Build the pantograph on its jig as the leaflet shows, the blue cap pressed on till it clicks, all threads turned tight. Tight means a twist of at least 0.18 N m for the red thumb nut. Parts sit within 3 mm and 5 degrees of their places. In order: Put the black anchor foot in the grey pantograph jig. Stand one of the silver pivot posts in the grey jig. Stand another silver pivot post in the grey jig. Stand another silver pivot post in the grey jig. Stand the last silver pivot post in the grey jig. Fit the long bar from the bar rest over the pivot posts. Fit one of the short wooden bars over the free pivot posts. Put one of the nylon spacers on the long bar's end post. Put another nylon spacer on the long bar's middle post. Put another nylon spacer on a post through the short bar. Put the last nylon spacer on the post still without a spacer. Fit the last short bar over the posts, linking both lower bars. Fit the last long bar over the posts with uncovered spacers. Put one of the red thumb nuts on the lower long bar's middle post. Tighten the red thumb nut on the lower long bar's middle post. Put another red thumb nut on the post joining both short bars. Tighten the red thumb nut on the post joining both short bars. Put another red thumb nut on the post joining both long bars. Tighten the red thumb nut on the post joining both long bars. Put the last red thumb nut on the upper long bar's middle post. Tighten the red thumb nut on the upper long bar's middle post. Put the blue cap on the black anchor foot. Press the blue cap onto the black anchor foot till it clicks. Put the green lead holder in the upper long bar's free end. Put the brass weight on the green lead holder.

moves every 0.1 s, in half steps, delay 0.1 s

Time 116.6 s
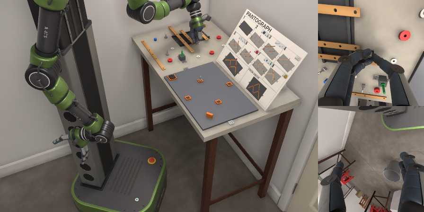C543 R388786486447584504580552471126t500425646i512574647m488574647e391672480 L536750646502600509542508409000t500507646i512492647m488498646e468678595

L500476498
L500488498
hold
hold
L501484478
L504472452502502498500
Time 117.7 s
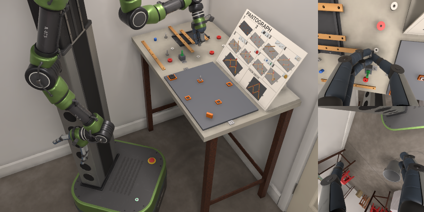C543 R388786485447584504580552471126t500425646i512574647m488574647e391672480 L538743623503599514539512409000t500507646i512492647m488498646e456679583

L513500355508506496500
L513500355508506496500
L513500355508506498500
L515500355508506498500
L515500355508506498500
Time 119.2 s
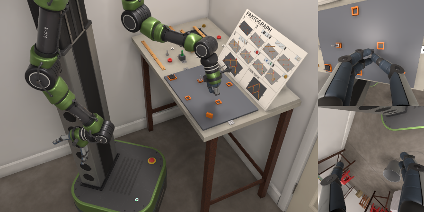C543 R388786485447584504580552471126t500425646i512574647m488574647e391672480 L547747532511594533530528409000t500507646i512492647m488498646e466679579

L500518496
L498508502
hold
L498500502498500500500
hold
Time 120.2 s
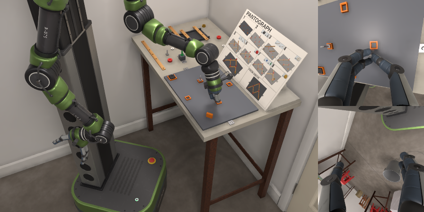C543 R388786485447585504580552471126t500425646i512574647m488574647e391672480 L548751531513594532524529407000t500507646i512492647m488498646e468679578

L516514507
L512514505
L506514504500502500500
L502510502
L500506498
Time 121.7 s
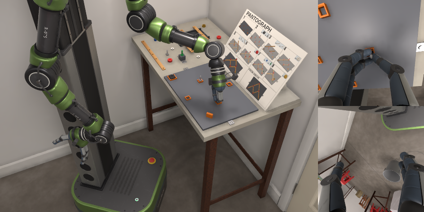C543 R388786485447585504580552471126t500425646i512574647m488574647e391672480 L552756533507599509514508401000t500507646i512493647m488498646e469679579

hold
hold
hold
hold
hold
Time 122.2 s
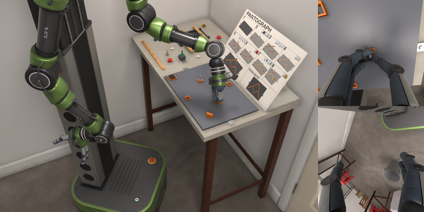C543 R388786485447584504580552471126t500425646i512574647m488574647e391672480 L552756533506600508514507401000t500507646i512492647m488498646e469679580

L498500502
Lt500497499
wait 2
Lt500498499i500503499m500501500
Lt500499500i500499500m500500501
Lt500501500i500498500m500498500
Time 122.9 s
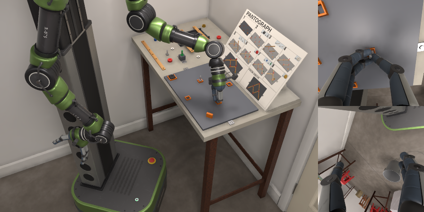C543 R388786485447584504580552471126t500425646i512574647m488574647e391672480 L552756533506600508514507401000t500508646i512492647m488497646e469679580

Lt500503500i500497500m500497500
Lt500504500i500496500m500496500
Lt500509500i500492500m500490500
Li500494499m500489500
hold
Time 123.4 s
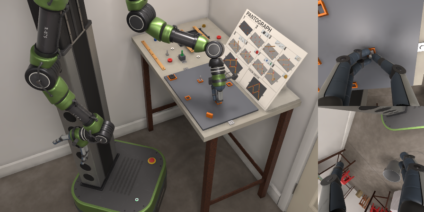C543 R388786485447584504580552471126t500425646i512574647m488574647e391672480 L552757533506600508514507401004t500512646i512488647m488493646e469679580

hold
hold
L498494502
L498484502
L498474502
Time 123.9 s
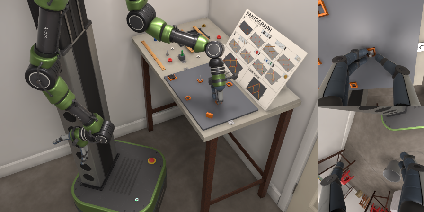C543 R388786485447584504580552471126t500425646i512574647m488574647e391672480 L552756533506600508514507401016t500518646i512484646m488484646e469679580

L500462500
L495454514i500499500m500499500
L488448539500498500500
L477456573500494500500
L467474606500492502500
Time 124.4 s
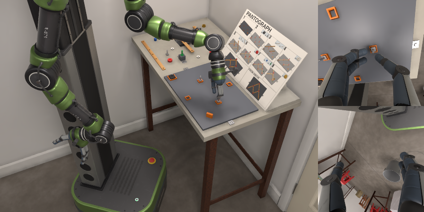C543 R388786485447584504580552471126t500425646i512574647m488574647e391672480 L551747537506600508514507401017t500518646i512483646m488484646e464679582

L460490628500490502500
L456498638500490502500
L452500638502490500500
L448500639502490500500
L444500635502490500500
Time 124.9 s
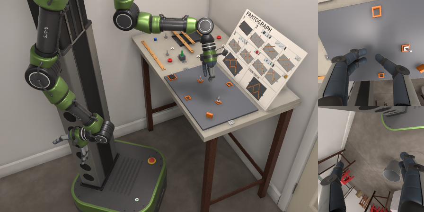C543 R388786486447584504580552471126t500425646i512574647m488574647e391672480 L542745566505600507522506403017t500518646i512483646m488483646e448679585

L438500633502490502500
L430500629502490502500
L422502624502488502500
L415502618502488502500
L409500614502490502500
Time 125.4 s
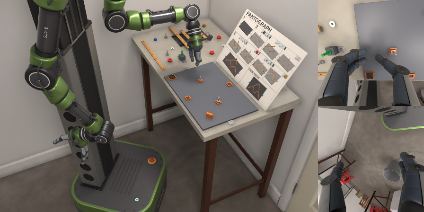C543 R388786485447585504580552471126t500425646i512574647m488574647e391672480 L527745595504600508530506405017t500518646i512483646m488483646e439677576

L403500611502490502500
L399500607502490502500
L395502603502490502500
L395504603502490502500
L406512590502490502500
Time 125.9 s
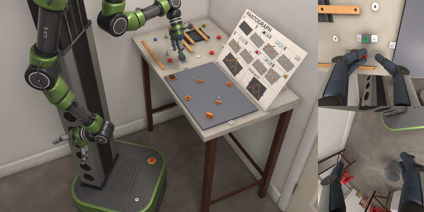C543 R388786485447585504580552471126t500425646i512574647m488574647e391672480 L505745619504600508537506407017t500518646i512483646m488483646e444676565

L425524574
L450526548502496504500
L475520525
hold
L498502502
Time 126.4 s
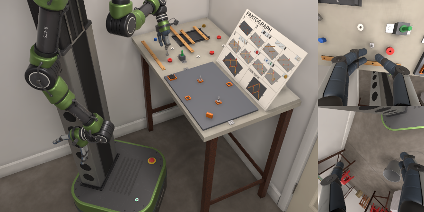C543 R388786486447585504580552471126t500425646i512574647m488574647e391672480 L492749631502600508541507409017t500518646i512483646m488483646e450677565

hold
hold
L506516502
L510532504500498500500
L512540503
L510538502
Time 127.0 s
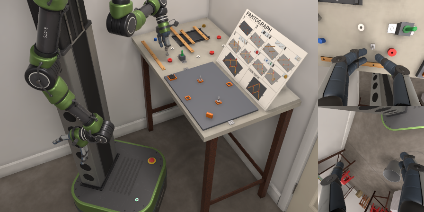C543 R388786485447585504580552471126t500425646i512574647m488574647e391672480 L493752632501600509541508409017t500518646i512483646m488483646e450678567

L506530500
L504524500
L502516500
L500510500
hold
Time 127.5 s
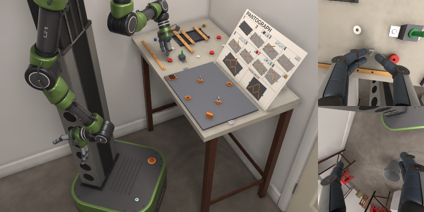C543 R388786485447585504580552471126t500425646i512574647m488574647e391672480 L495758632502600509542508409017t500518646i512483646m488483646e451678569

hold
L500500500
Lt500494499i500505500m500505500
hold
Lt500494500
Lt500495500i500505500m500505500
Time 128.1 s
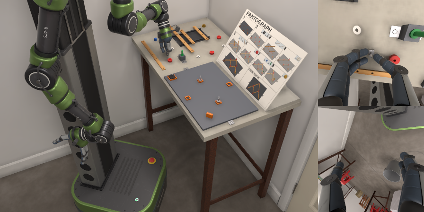C543 R388786485447585504580552471126t500425646i512574647m488574647e391672480 L495759632502600509542507409008t500512645i512487647m488487646e451678569

Lt500496500i500505500m500505500
Lt500495500i500505500m500505500
Lt500495500i500505500m500505500
Lt500498500i500502500m500505500
Lt500498498i500503498m500501499
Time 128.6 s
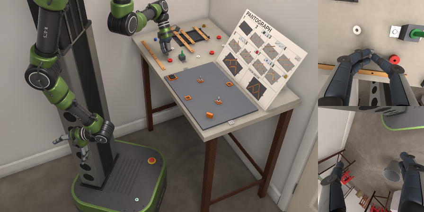C543 R388786485447585504580552471126t500425646i512574647m488574647e391672480 L495759632502600509542507409000t500507646i512491647m488494647e451678569

Lt500498498m500501499
L500498500t500495498i500506498m500502499
L500494500i500505499
L500484500
L500474500
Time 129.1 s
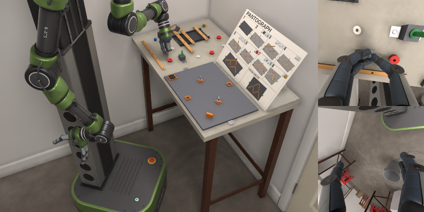C543 R388786485447585504580552471126t500425646i512574647m488574647e391672480 L495758632502600509542507409000t500507645i512491647m488496646e451678569

L500464500i500506498
L500458500
L500458500
L500462500
L500472500
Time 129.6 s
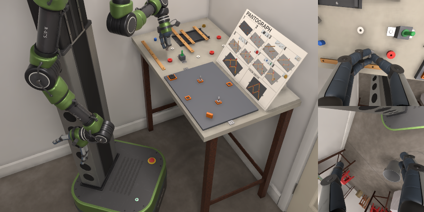C543 R388786485447585504580552471126t500425646i512574647m488574647e391672480 L495749632502600509542508409000t500507645i512492647m488496646e450677567

L500484500
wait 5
L500500498
hold
hold
hold
L514474491500506498500
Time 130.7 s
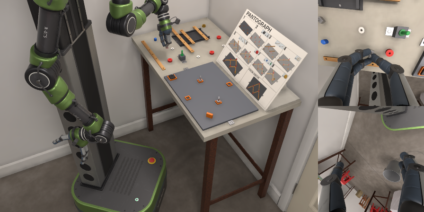C543 R388786485447585504580552471126t500425646i512574647m488574647e391672480 L495747632502600509542507409000t500507645i512492647m488496646e449677566

L531454477498512496500
L566454451498526494500
L595474428496540492500
L616490412496548490500
L622496408495552488500
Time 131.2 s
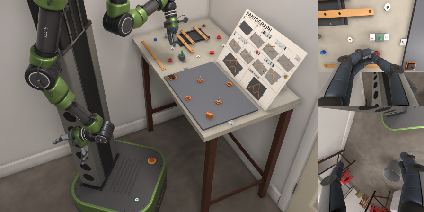C543 R387786485447585504580552471126t500425646i512574647m488574647e391672480 L510740621507600506521505402000t500507645i512492647m488496646e445678570

L615500399497554488500
L603500389497558486500
L578500372499560484500
L551500359501564482500
L515500351503562482500
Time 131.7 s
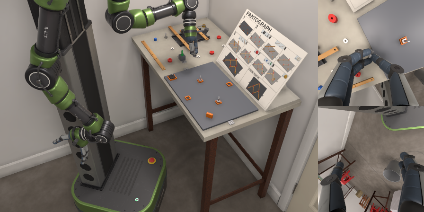C543 R388786486447584504580552471126t500425646i512574647m488574647e391672480 L530740598517599501483504402000t500507645i512492647m488496646e446678578

L483500351503560482500
L455500354503556482500
L437500357503554482500
L427502361505552482500t500497499
L428508369505548484500
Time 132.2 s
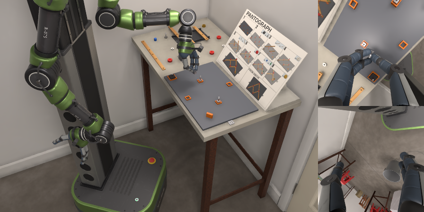C543 R388786485447585504580552471126t500425646i512574647m488574647e391672480 L522740562530595495440515421000t500507645i512492647m488496646e431675587

L441534395505538488500
L460556426504528490500
L478560461
L491544484
L498522496
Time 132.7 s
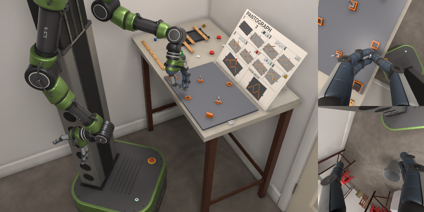C543 R388786485447585504580552471126t500425646i512574647m488574647e391672480 L514749547535593492428522435000t500507646i512492647m488496646e430674597

L500508500
hold
hold
L509510488500502500500
L519518477500504500500
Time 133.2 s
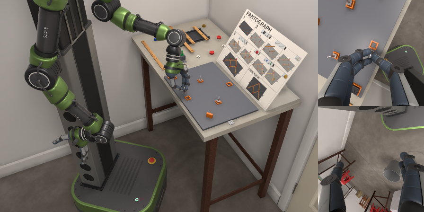C543 R387786485447585504580552471126t500425646i512574647m488574647e391672480 L514751546535593491427521435000t500507646i512492647m488496646e430674597

L521522477
L513520485
L506514494
L500510498
L496506500
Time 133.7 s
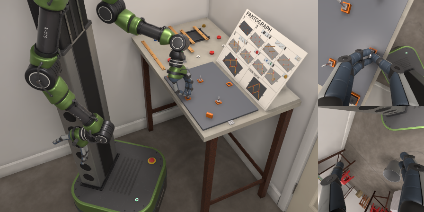C543 R388786485447585504580552471126t500425646i512574647m488574647e391672480 L517755543535593490426521436000t500507646i512492647m488496646e435676595

L494504502
L494502502
L496502502502500502500
L502500500507500514500
L508502498511500528500
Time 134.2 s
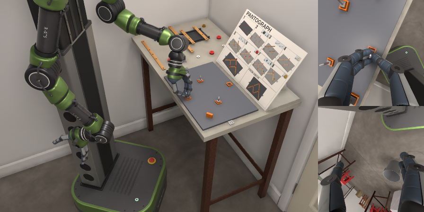C543 R388786485447585504580552471126t500425646i512574647m488574647e391672480 L516756543535593491426521436000t500507646i512492647m488496646e435676596

L514504495514500535500
L514504495514500537500
L510502496509500528500
hold
hold
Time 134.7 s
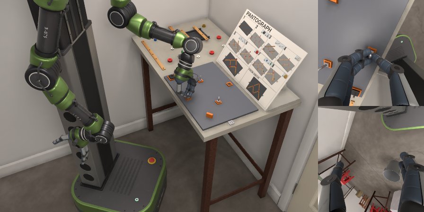C543 R388786485447584504580552471126t500425646i512574647m488574647e391672480 L518756542512599499422509438000t500507645i512492647m488496646e448679589

hold
Lt500498499i500504498
L500502500t500499500i500502500m500501500
Lt500501500i500499500m500499500
Lt500502500i500498500m500498500
Lt500504500i500497500m500496500
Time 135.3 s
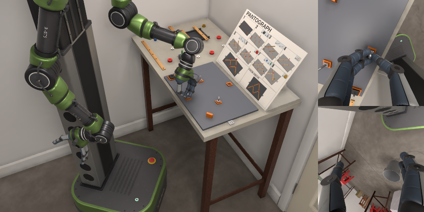C543 R388786485447585504580552471126t500425646i512574647m488574647e391672480 L517757542511599500422509438000t500507646i512491648m488496646e449679589

Lt500505500i500496500m500495500
Lt500509500i500492499m500491500
Lt500507500i500495499m500492500
Lm500493501
hold
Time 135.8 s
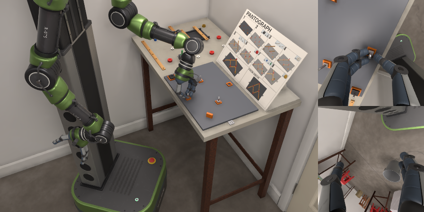C543 R388786485447585504580552471126t500425646i512574647m488574647e391672480 L517757542511599500422509438013t500516646i512484647m488487646e449679589

L500498500
L500490502
L500480502
L500468502
L498456504t500501500i500499500m500499500
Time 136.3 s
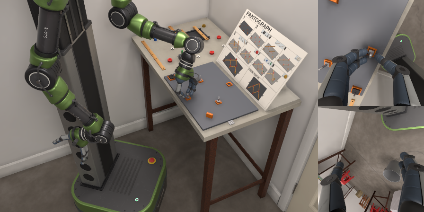C543 R388786485447584504580552471126t500425646i512574647m488574647e391672480 L518754542511599500422509438016t500517646i512484646m488484647e449679589

L499440520500494500500
L500430546500486500500
L502446588500472502500
L502470626500460504500
L501492648498454504500
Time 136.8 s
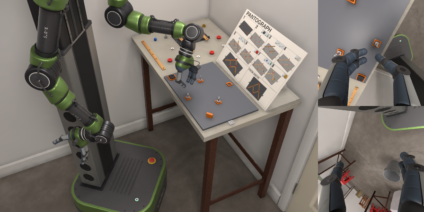C543 R388786485447584504580552471126t500425646i512574647m488574647e391672480 L518743549511599500427508432017t500518646i512483647m488484647e443678590

L501500656498452502500
L499502656500450500500
L495502658502450496500
L489502657504450494500
L483500657506450490500
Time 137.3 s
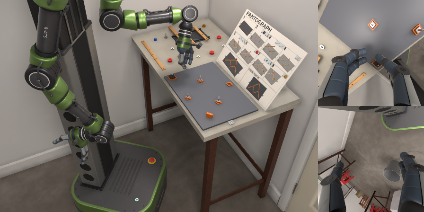C543 R388786485447585504580552471126t500425646i512574647m488574647e391672480 L518742587510599502460506408018t500518646i512483647m488483647e437677577

L477500655508448490500
L471500656508448492500
L463502654508450496500
L457502652506450500500
L449502651504450504500
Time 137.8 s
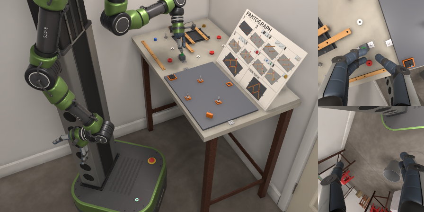C543 R388786485447585504580552471126t500425646i512574647m488574647e391672480 L513742618514599509495510401018t500518646i512483647m488483647e444678571

L445500649504450504500
L441500647504450502500
L437502645504450502500
L437504645502450502500
L438508639498452504500
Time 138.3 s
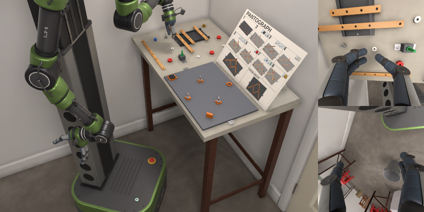C543 R388786486447585504580552471126t500425646i512574647m488574647e391672480 L500742654508598515536512407018t500518646i512483647m488483647e458680584

L451526610490462506500
L467544576484474509500
L484540539488486507500
hold
L498504502
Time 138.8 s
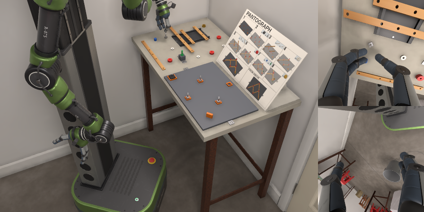C543 R388786486447585504580552471126t500425646i512574647m488574647e391672480 L492748673501600509556507417018t500518646i512483647m488483647e462678600

hold
hold
hold
hold
L504516502
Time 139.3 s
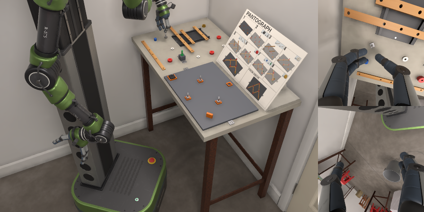C543 R388786486447585504580552471126t500425646i512574647m488574647e391672480 L491749674500600509556507418018t500518646i512483647m488483647e462678600

L508532506
L508540506
L508538506
L504530502
L502522500
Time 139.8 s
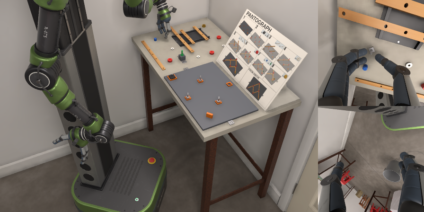C543 R388786486447585504580552471126t500425646i512574647m488574647e391672480 L493757675500600509556507418018t500518646i512483647m488483647e463677603

L500514500
L500508500
L500504500
hold
hold
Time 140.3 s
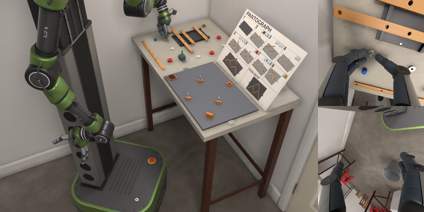C543 R388786486447585504580552471126t500425646i512574647m488574647e391672480 L493759675500600509556507418018t500518646i512483647m488483647e463677604

Lt500495500i500504500m500505500
Li500505500
Lt500495500m500505500
Lt500495500i500505500m500506500
Lt500495500i500505500m500506500
Lt500495500i500505500m500506500
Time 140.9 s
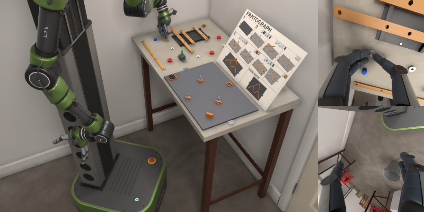C543 R388786486447585504580552471126t500425646i512574647m488574647e391672480 L493759675500600509556507418005t500512646i512488647m488490647e463677604

Lt500494500i500505500m500505500
Li500505500
Lt500498499i500502499m500502499
Lt500497498i500503498m500502499
Lt500495497i500506497m500504498
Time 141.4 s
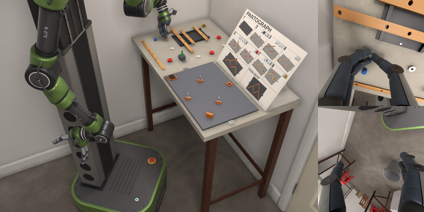C543 R388786486447585504580552471126t500425646i512574647m488574647e391672480 L493759675500600509556507418000t500508646i512491647m488495647e463677604

L500494498i500506498
L500488498
L500478498
L500470500
L500460500
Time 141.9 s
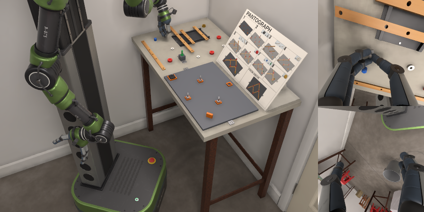C543 R388786486447585504580552471126t500425646i512574647m488574647e391672480 L493756675500600509556507418000t500507645i512492647m488497646e463678603

L500456498
L500458498t500496499i500505498
L500464498
L500478498
Lm500502500
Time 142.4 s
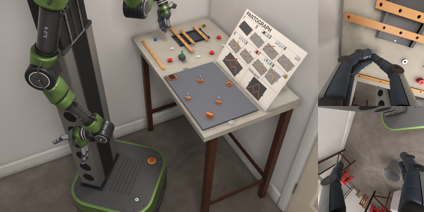C543 R388786486447585504580552471126t500425646i512574647m488574647e391672480 L493748675500600509556508418000t500507646i512492647m488497646e462678601

hold
L500498500
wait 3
L500498498
hold
hold
L511482479500502500500
L526470457502506500500
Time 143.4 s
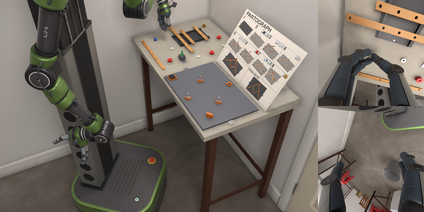C543 R388786486447585504580552471126t500425646i512574647m488574647e391672480 L494747674500600509556507418000t500507646i512492647m488497647e462678601

L548470422504510498500
L565484393506514498500
L574494376506516498500
L578498372508516498500
L578500372508516498500
